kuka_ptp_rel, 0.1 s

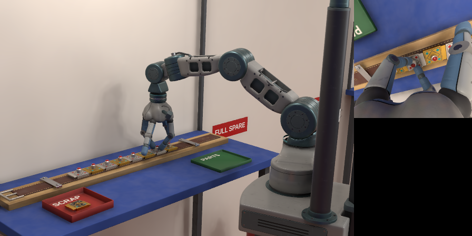R joints 79 -80 50 58 0 72 -7, 599 -154 51, 0 0 -100, 99 13 0, 12, tips 0 -15 158, 119 0 143, 0 16 157, -119 0 143. Torso joints 555. Base. Camera -378 1567 703, 45 -85 -27, -88 -47 2

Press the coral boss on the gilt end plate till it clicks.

PTP_REL {A1 0.00, A2 0.01, A3 -0.06, A4 0.01, A5 0.00, A6 0.05, A7 0.00}
GRIP(0.0)
SET_index({index_x -2.1, index_y 0.0, index_z 1.8})
SET_ring({ring_x 2.4, ring_y 0.0, ring_z 2.0})
